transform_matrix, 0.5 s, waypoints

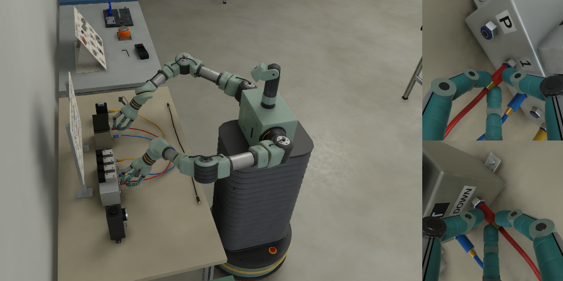R 694 -324 59, 61 4 -79, -79 -5 -61, 12, tips 0 -20 147, 12 5 147, -9 3 146. L 696 64 55, 65 0 -76, 76 0 65, 12, tips 0 21 147, 10 -4 145, -10 -3 145. Base. Camera 726 1285 1400, -24 -70 -67, -96 27 6
right matrix: 0.065 -0.787 0.613 0.694 -0.998 -0.051 0.041 -0.324 -0.001 -0.614 -0.789 0.059; gripper: 0.012; thumb: 0.000 -0.020 0.147; index: 0.012 0.005 0.147; middle: -0.009 0.003 0.146
left matrix: 0.004 0.762 0.648 0.696 1.000 -0.004 -0.001 0.064 0.002 0.648 -0.762 0.055; gripper: 0.012; thumb: 0.000 0.021 0.147; index: 0.010 -0.004 0.145; middle: -0.010 -0.003 0.145
base: 0.000 0.000 0.000

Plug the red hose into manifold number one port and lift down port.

right matrix: 0.065 -0.788 0.612 0.683 -0.998 -0.050 0.041 -0.326 -0.002 -0.614 -0.790 0.079; gripper: 0.025; index: 0.018 0.010 0.147; middle: -0.018 0.010 0.146
left matrix: 0.010 0.770 0.638 0.686 1.000 -0.010 -0.004 0.067 0.003 0.638 -0.770 0.075; gripper: 0.025; thumb: 0.000 0.020 0.146; index: 0.018 -0.010 0.147; middle: -0.018 -0.010 0.147
base: 0.001 0.000 0.000
